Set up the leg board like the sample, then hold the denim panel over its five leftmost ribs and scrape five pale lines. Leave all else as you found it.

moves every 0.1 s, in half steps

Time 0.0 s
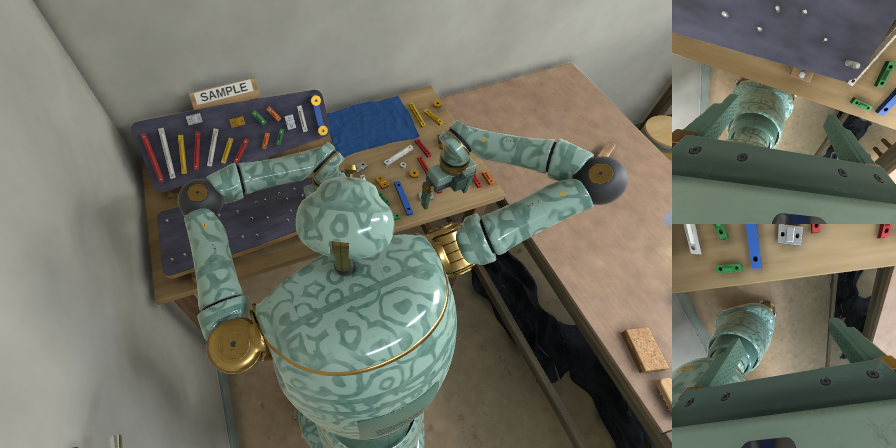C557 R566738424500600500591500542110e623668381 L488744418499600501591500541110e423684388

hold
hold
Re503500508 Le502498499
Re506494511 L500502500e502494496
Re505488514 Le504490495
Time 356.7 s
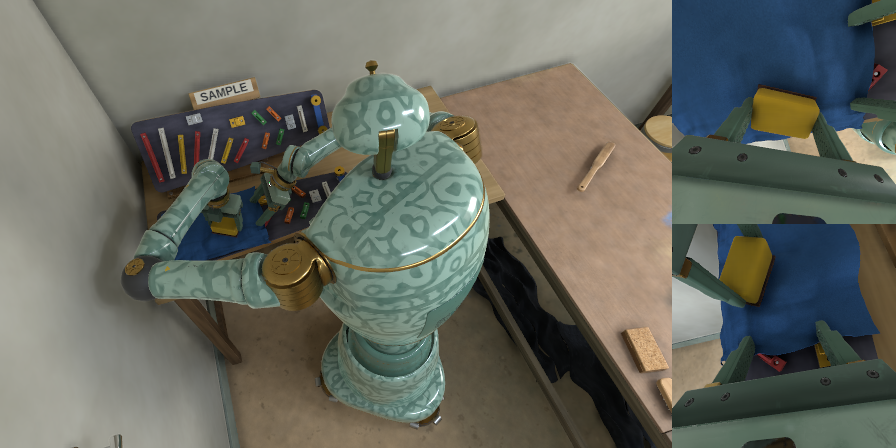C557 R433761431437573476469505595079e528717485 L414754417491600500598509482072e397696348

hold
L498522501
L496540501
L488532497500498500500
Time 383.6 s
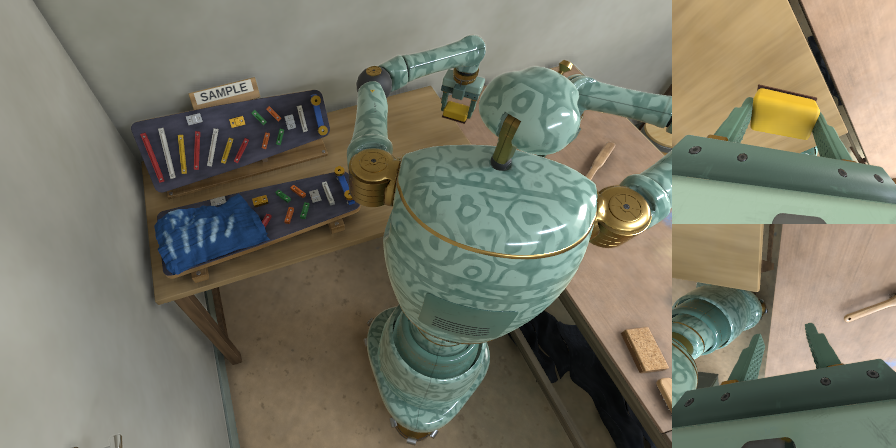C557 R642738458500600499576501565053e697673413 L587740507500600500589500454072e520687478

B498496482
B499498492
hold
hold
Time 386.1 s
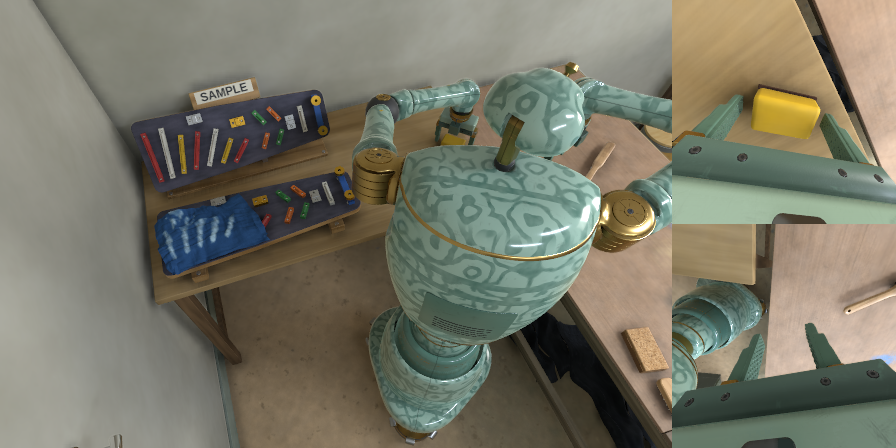C557 R645738455501600498578501562053e700673408 L590775507500600501588501452100e526707476

hold
L500496500
L500476500
L500452500
L499434498
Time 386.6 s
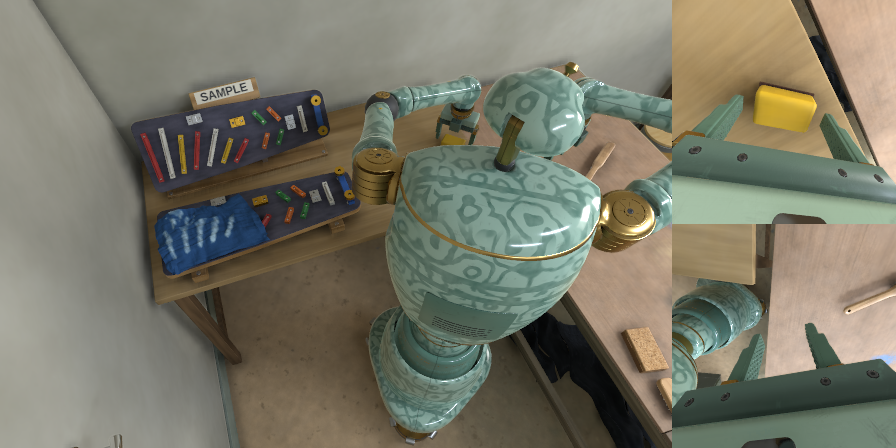C557 R645738455501600498578501562053e700673408 L590770508500600501588501452100e525705476

L498426497
L494424492
L488426481
L475430464
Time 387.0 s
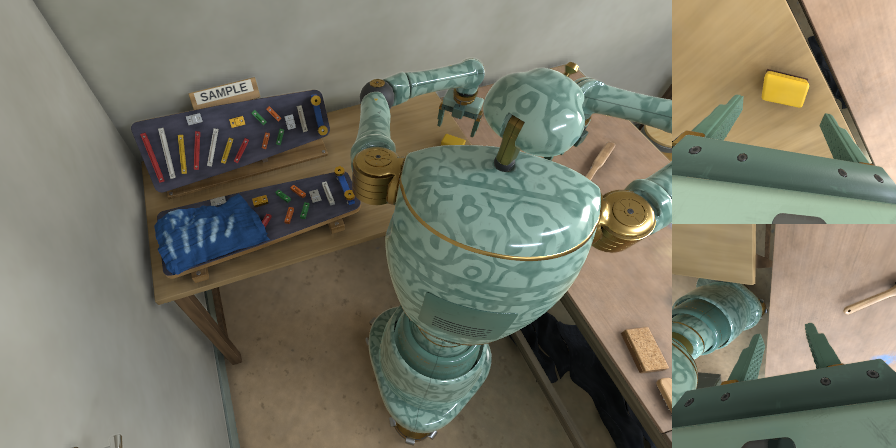C557 R645738455500600498578501562053e700673408 L589755506500600501588500452100e521696479

L464436449
L464452449
L473470460
L484486479
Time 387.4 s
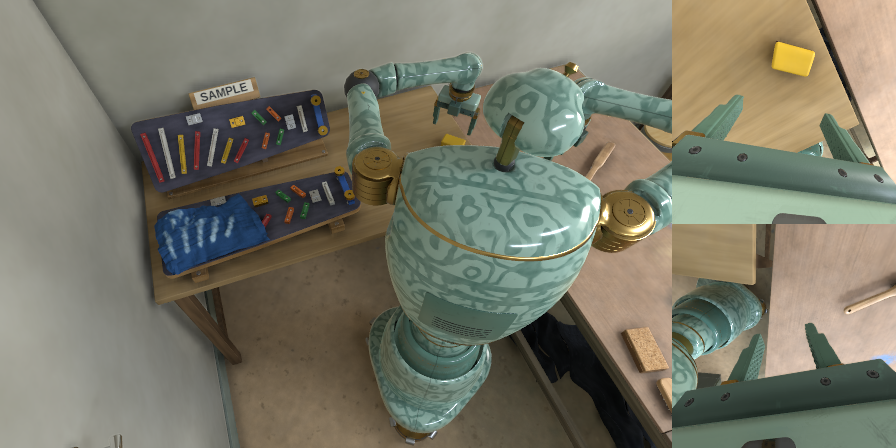C557 R645737455501600498578501562053e700673408 L582744496500600501588501452100e512689479

L494496492
hold
hold
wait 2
L502498499
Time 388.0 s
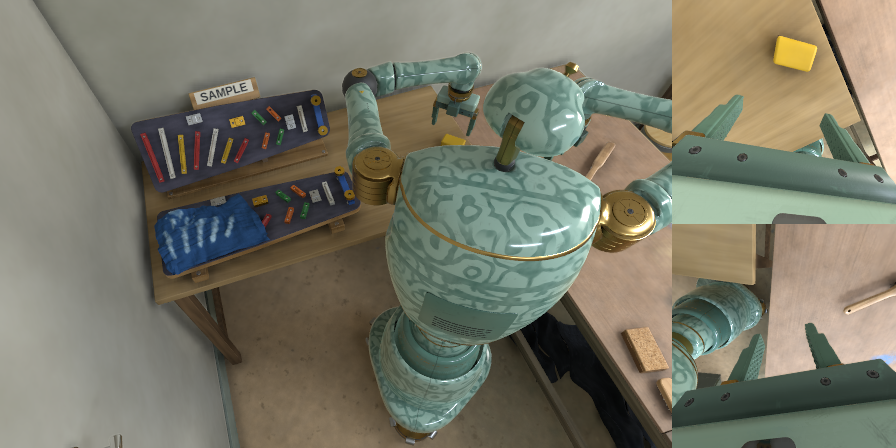C557 R645738455501600498578501562053e700673408 L582744495500600501588500452100e511688479

hold
hold
hold
hold
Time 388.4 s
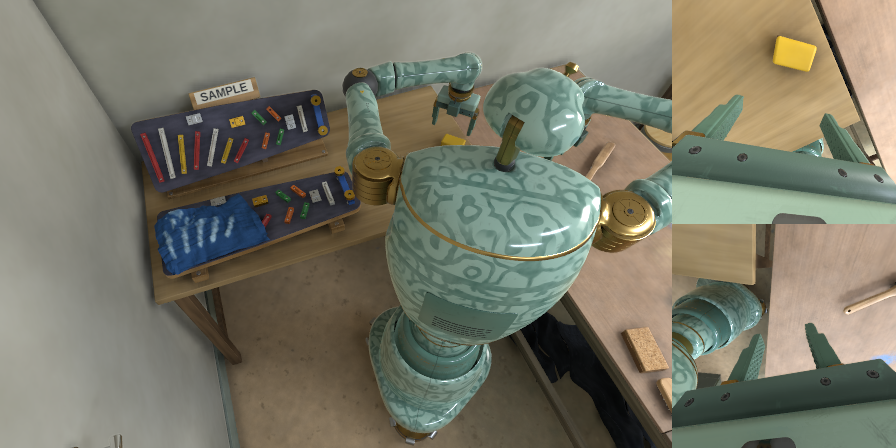C557 R645738455501600498578501562053e700673408 L582744495500600501588500452100e511688479

hold
hold
hold
hold
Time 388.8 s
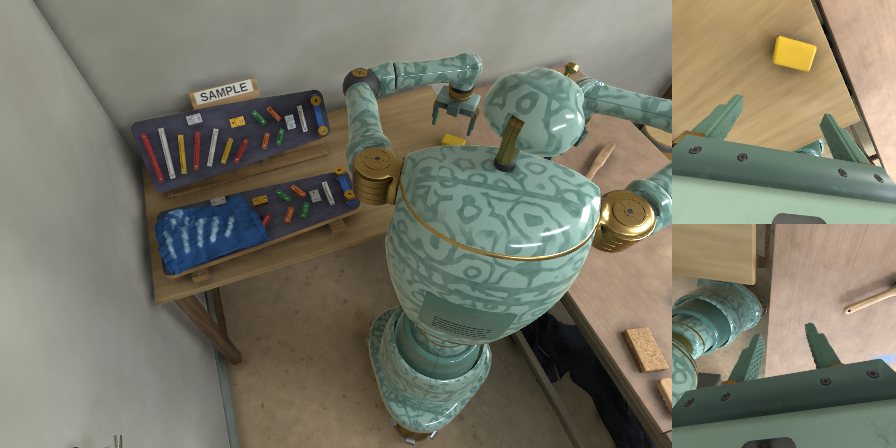C557 R645738455501600498578501562053e700673408 L582744495500600501588500452100e511688479

done
